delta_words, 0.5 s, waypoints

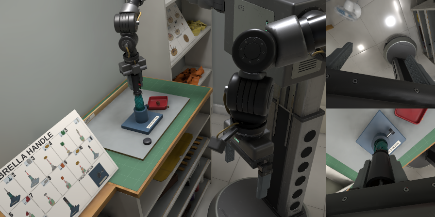R -188 680 1209, 0 100 0, 88 0 47, 37. L 131 520 488, 0 100 0, -38 0 93, 110. Base. Camera 902, -5 56 83, 100 10 0

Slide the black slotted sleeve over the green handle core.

R right 1 down 9 near 1 tipaway 0 close 8 L right 0 B500500500
